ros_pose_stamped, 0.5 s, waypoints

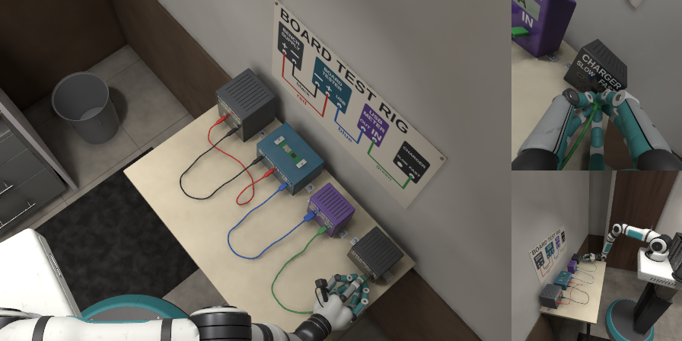R 725 -193 45, 92 22 -32, 14 -96 -25, 11, tips 0 -15 147, 12 -4 146, 9 11 147, -6 8 145, -10 -3 145. Base. Camera 385 -274 1369, 20 33 -92, 85 -53 -1
pose: {position: {x: 0.7251, y: -0.1932, z: 0.0449}, orientation: {x: -0.813, y: 0.014, z: -0.563, w: 0.146}}
gripper: {position: 0.0105}
thumb: {thumb_x: 0.0000, thumb_y: -0.0155, thumb_z: 0.1471}
index: {index_x: 0.0122, index_y: -0.0040, index_z: 0.1458}
middle: {middle_x: 0.0089, middle_y: 0.0111, middle_z: 0.1472}
ring: {ring_x: -0.0055, ring_y: 0.0085, ring_z: 0.1453}
little: {little_x: -0.0096, little_y: -0.0030, little_z: 0.1449}
base: {forward: 0.0000, left: 0.0000, turn_left: 0.000}

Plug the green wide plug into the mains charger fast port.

pose: {position: {x: 0.7342, y: -0.1918, z: 0.0448}, orientation: {x: -0.811, y: 0.008, z: -0.565, w: 0.151}}
gripper: {position: 0.0000}
thumb: {thumb_x: 0.0000, thumb_y: -0.0025, thumb_z: 0.1400}
index: {index_x: -0.0020, index_y: 0.0008, index_z: 0.1374}
middle: {middle_x: -0.0022, middle_y: -0.0033, middle_z: 0.1369}
ring: {ring_x: 0.0017, ring_y: -0.0026, ring_z: 0.1373}
little: {little_x: 0.0026, little_y: 0.0010, little_z: 0.1370}
